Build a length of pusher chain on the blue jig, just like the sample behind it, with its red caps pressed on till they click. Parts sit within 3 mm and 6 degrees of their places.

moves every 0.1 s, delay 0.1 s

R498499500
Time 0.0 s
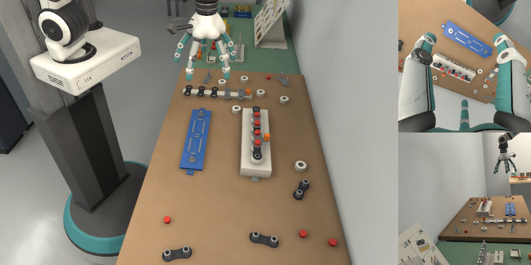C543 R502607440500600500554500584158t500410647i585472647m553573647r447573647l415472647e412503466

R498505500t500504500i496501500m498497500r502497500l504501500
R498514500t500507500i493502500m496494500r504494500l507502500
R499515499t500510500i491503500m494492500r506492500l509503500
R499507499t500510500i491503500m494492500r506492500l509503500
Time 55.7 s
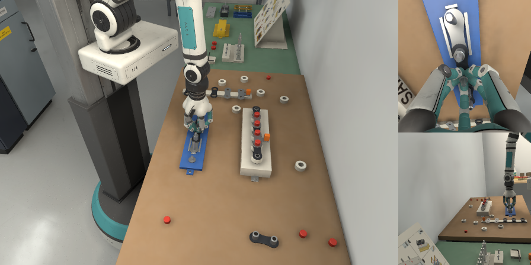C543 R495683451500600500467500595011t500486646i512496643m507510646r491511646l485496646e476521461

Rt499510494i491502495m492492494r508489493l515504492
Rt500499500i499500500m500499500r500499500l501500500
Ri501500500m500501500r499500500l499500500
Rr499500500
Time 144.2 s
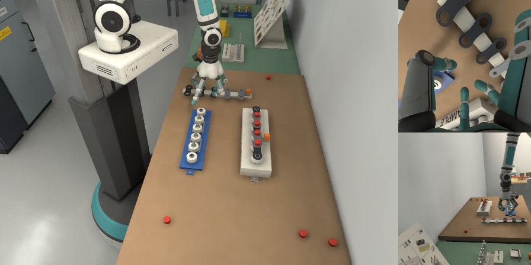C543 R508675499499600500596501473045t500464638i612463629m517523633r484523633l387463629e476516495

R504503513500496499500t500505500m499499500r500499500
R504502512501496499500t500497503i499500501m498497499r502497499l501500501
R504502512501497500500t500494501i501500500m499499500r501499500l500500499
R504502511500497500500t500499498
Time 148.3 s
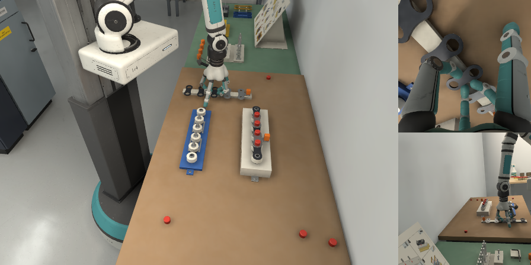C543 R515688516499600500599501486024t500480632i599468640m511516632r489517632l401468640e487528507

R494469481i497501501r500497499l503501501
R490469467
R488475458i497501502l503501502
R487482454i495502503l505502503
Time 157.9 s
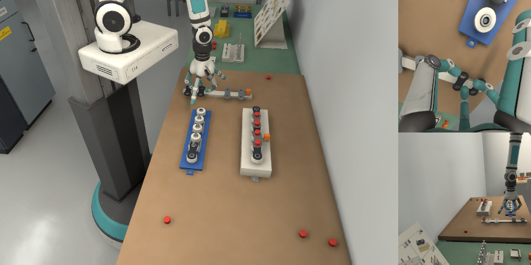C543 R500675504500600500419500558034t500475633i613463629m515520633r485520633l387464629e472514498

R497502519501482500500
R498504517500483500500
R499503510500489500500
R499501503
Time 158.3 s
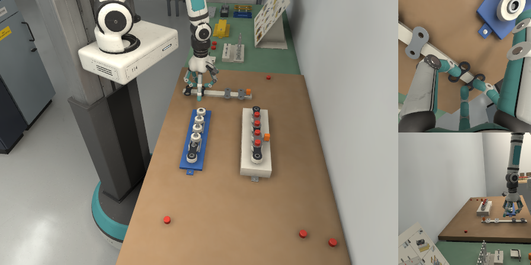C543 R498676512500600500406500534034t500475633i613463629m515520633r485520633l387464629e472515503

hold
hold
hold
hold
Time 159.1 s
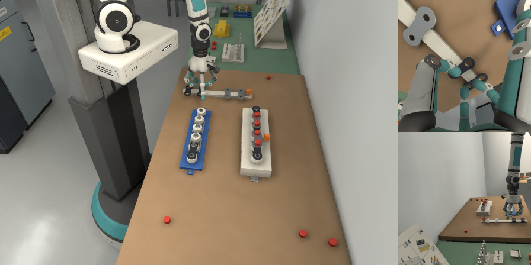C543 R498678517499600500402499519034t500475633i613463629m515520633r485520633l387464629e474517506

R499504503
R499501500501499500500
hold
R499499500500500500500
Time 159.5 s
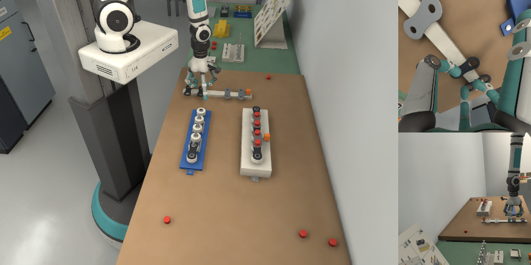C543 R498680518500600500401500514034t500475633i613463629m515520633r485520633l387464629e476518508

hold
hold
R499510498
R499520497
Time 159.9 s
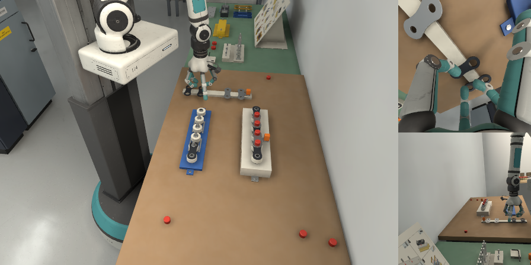C543 R498680518500600500401500514034t500475633i613463629m515520633r485520633l387464629e475518508

R500521498
R500515499
R499508499
hold
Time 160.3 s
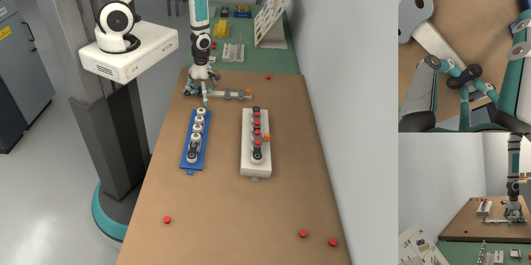C543 R498689518500600500401500514033t500476632i613463629m515520633r485520633l387464629e483525511

Rt500499500
Rt500501500m499499500r501499500
Rt500505500m497496500r503496500
hold
Rt500504500m497496500r503496500
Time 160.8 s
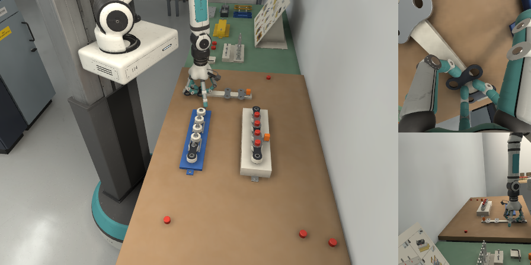C543 R498689518500600500401500514028t500479632i613463629m513518632r487518632l387464629e483525511

Rm497496500r500500501
Rt500500499m500499499r500499499
Rt500503498i497501503m499498498r502498498l503501503
Rt500504497i494502505r502497497l506502505
Ri494502505r502497498l506502505
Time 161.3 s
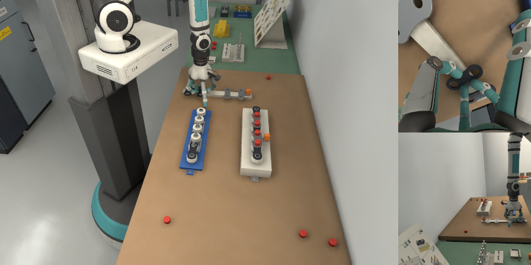C543 R498689518500600500401500514024t500480632i611464631m512516632r488517632l389464631e483526511

Ri494502505m498497498l506502505
Ri494502505l506502505
Ri494502505l506502505
Ri494502504l506502504
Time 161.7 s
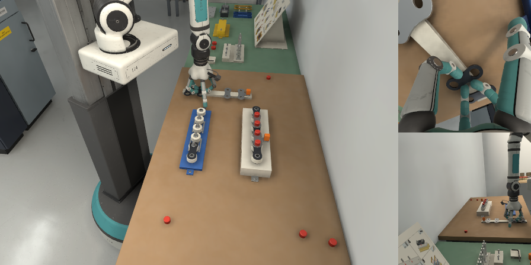C543 R498689518500600500401500514024t500480632i605466636m511516632r488517632l395466636e483526511

R499498499i494502504l507502504
R499489498500502499500i495502503l506502503
R498479497500504499500i494502503m499496498l506502504
R498477493500508500500l506502503
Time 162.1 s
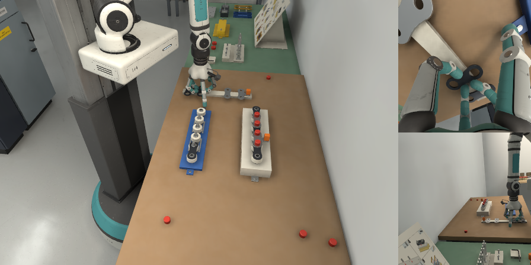C543 R498687518500600500401500515024t500480632i598468641m511516632r489516632l404469641e482524510

R498480489500513500500i495501502r500497498
R498487486500516500500t500503498i495501502m500496498
R499493485500518500500r500497499l502500501
R499497485500518500500
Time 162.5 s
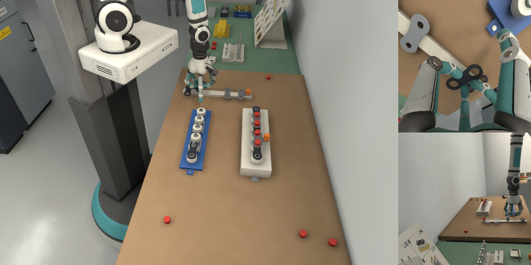C543 R498679513501600500406501535024t500480632i590470644m511516632r489516632l410471645e475517504

R499497485500518500500
R500497486500518500500
R502497486500518500500
R502498486500518500500
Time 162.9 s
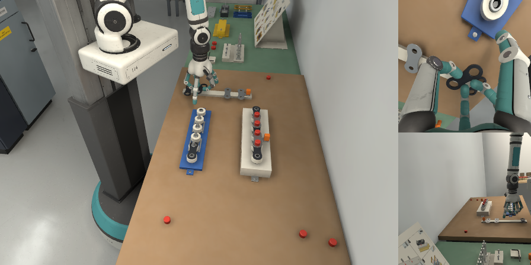C543 R498678507500600500418500557023t500480632i589471645m511516632r489516632l411471645e475516501

R502498485500518500500
R502497485499518500500
R502497485499518500500
R501497485500518500500
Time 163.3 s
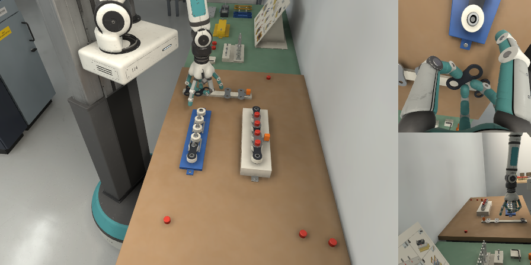C543 R499677501500600500437500577023t500480632i589471645m511516632r489516632l411471645e475515496

R501497485500518500500m501496498r499496499
R500497485500517500500
R500498485500518500500
R500498484500518500500
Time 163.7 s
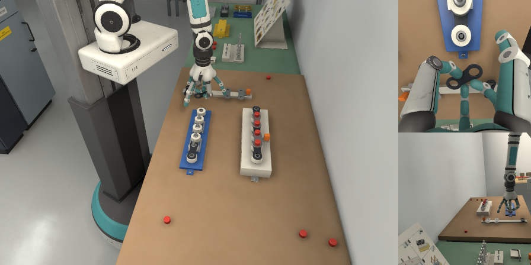C543 R500676494500600500463500593024t500479632i589471645m512515632r488515632l411471645e475515491

R500497484500518499500
R499497484500518499500
R498497484500518500500
R498498484499518500500
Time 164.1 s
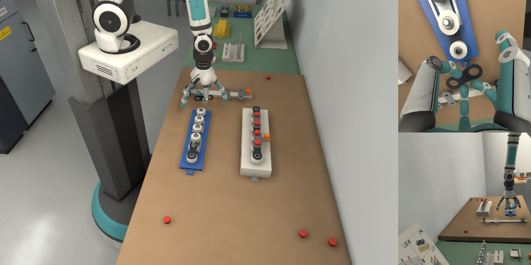C543 R501675488501600500487500599024t500479632i589471645m512515632r488515632l411471645e474514487

R498498484499518500500
R498497485500518500500
R498497484500518500500
R497497484500518500500
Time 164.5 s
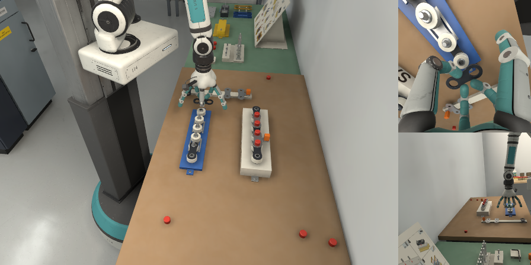C543 R501675481500600500514500599024t500479632i589471645m512515632r488515632l411471645e473514483

R496497485500518500500
R496497485500518500500
R496497485500518500500
R496498485500518500500
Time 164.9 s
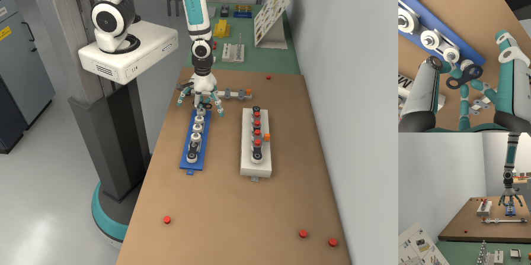C543 R500674474500600500541500591024t500479632i589471645m512515632r488515632l411471645e471513479

R495498485500517500500
R495497485499517500500
R495497485499518500500t500505497m501497499
R494497486500518500500
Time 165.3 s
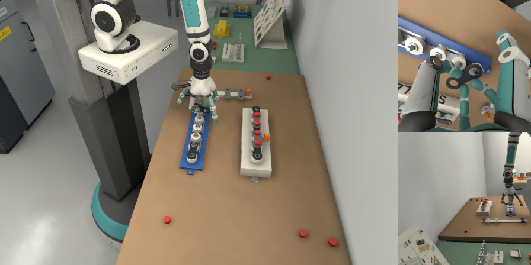C543 R498673468500600500564500577024t500479632i589471645m512515632r488515632l411471645e470513475

R494497486500518500500
R494498486500518500500
R494498486500518499500
R494497486500518499500
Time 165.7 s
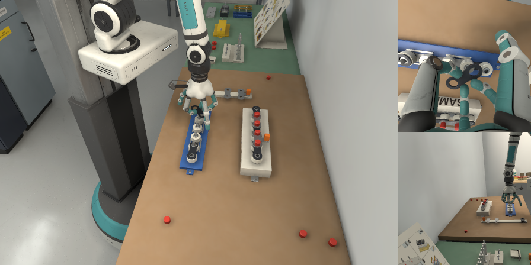C543 R496672462500600500582500557024t500479632i589471645m512515632r488515632l411471645e468512472

R494497486500518500500
R496498486500518500500
R497499486500518500500
R497499485500518500500
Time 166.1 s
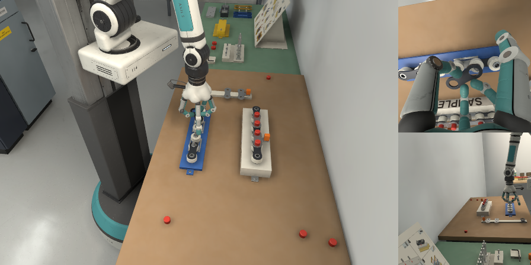C543 R495672455501600500596499528024t500479632i589471645m512515632r488515632l411471645e466512468

R498499485500518500500
R498499485499518500500
R498500486499517500500
R498502488500514500500
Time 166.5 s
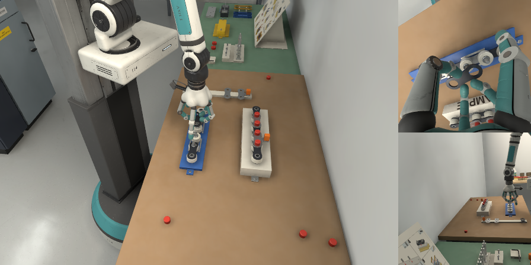C543 R494671449500600500600500505024t500479632i589471645m512515632r488515632l411471645e465512465

R498503491500511500500
R499502495500506500500
hold
hold
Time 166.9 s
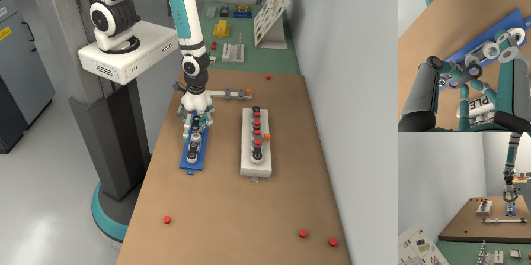C543 R494673445500600500599500488024t500479632i589471645m512515632r488515632l411471645e466514463

R498499500
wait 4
R498499500
hold
hold
hold
R500505499500502500500
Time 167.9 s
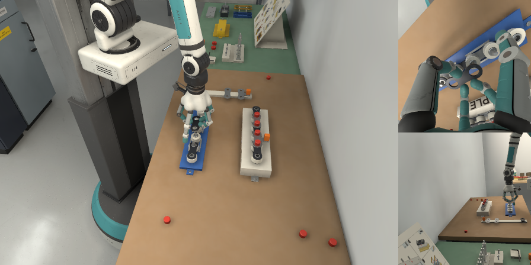C543 R494673445500600500599500488024t500479632i589471645m512515632r488515632l411471645e466514463

R500511499
R500509500501501500500
Rm501498500r499497498
hold
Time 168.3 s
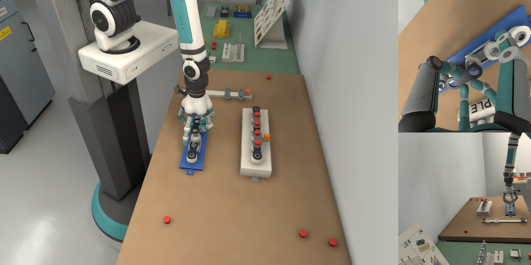C543 R494676445500600500599500486024t500479632i589471645m512515632r488515632l411471645e469516461

hold
R499500500
R499503500499499500500
R499504501
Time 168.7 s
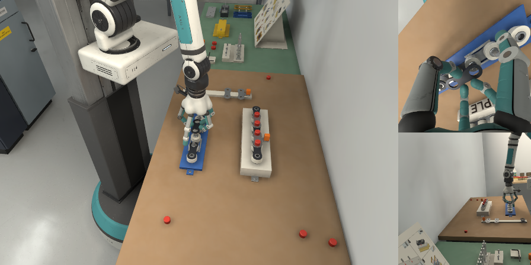C543 R494676445500600500599500486024t500480632i589471645m512516633r488516632l411471645e469516461

R499504501
R499505500
R499505500
R499505500
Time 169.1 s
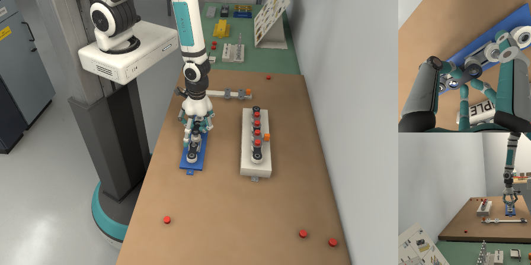C543 R495679446500600500599500487024t500480632i589471645m512516633r488516632l411471645e471518460

R499505500
R499505500
R498505500
Rm500497499
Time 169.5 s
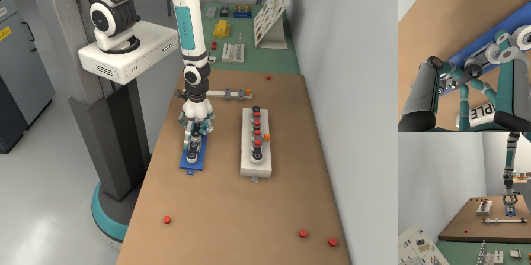C543 R495681446500600500599500487024t500480632i589471645m512516633r488516632l411471645e473520459

hold
hold
hold
Rt500502499m500499499r500499499
Rt500499500m500501500r500501500
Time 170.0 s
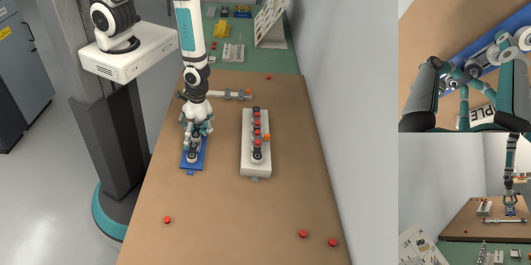C543 R495682446500600500599500487024t500480632i589471645m513515633r488516632l411471645e474520458

hold
Rm501501500r499501500
Rt500497500i509497495m502503500r498503500l491497495
Ri513496492l487496492
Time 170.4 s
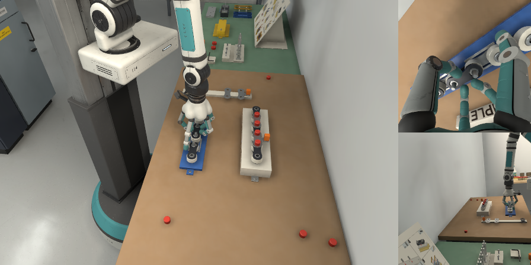C543 R494682446500600500599500487027t500478632i591470644m513517633r487517632l409470644e474520458

Ri517495490l484495490
Ri514496491l487496491
R499498500i509497493m500501500l490497492
R499489500i505498495l493498494
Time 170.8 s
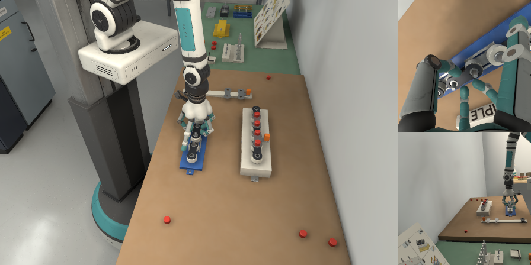C543 R495682446500600500599500487032t500477632i609465633m514519633r486519632l392465633e474520458

R499478500
R499467500
R499461499i502500499
R498461499
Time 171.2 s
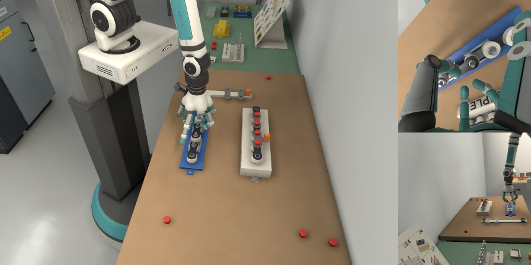C543 R495669446500600499599500487032t500476632i612463629m514519633r486519632l388464630e463511465

R499466500
R499475500
R499483500
R499492499
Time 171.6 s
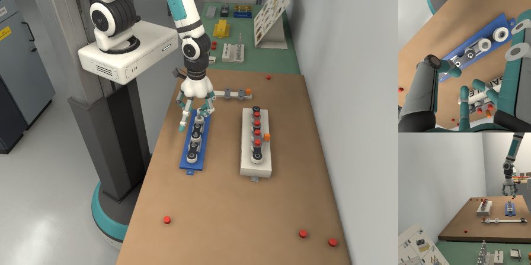C543 R494658446500600499599500487032t500476632i613464629m514519633r486519632l388464630e454506471

R499497499
hold
hold
R499500500
B502494500
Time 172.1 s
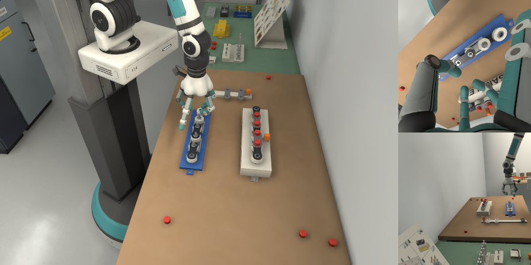C543 R495657446500600500599500487032t500476632i613464629m514519633r486519632l388464630e452506472

B506483500
B511471500
B515461500
R499500497501500500500 B518452500
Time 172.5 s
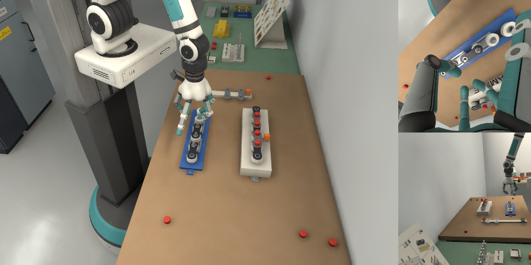C543 R492657434500600499599500487032t500476632i613464629m514519633r486519632l388464630e449506460

B520446500
B522442500
B523441500
B522442500
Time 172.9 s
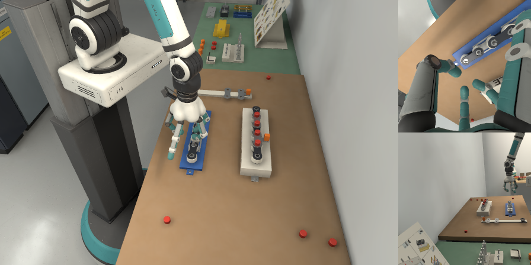C543 R486657408500600500599500487032t500476632i613464629m514519633r486519632l388464630e444506434

B520446500
B518452500
R499499502 B515460500
B511470500
